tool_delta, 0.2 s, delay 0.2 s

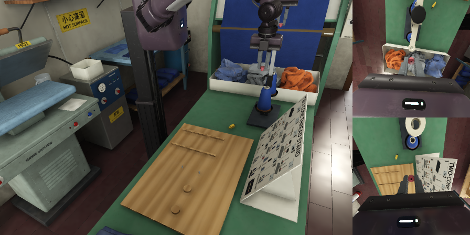R 323 385 884, 0 100 0, 87 0 -49, 16. L 474 285 1136, 0 100 0, -92 0 40, 16. Base. Camera 756, -5 57 82, 100 9 0

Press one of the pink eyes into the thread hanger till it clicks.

R500499500500500500484 L503500512500500500484 B500500500
